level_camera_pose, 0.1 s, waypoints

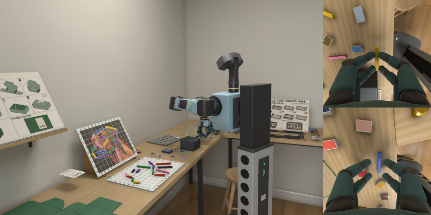R 457 550 2103, 0 100 0, 75 -1 -66, 26, tips 19 -21 131, 19 21 132, -19 20 131, -19 -20 131. L 309 518 1829, 0 100 0, 82 0 -57, 5, tips 18 10 130, 19 -11 130, -19 -11 131, -19 10 131. Base. Camera 585, -1 15 99, 100 4 0
R614637776500600500575499434026t500500500i500500500m500500500r500500500 L577630707500600500582500443005t500500500i500500500m500500500r500500500 B500500500

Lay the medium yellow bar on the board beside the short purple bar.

R614637776500600500575500434026m500499501 L577617707500600500582500443000t500496498i500508497m500507497r500494498
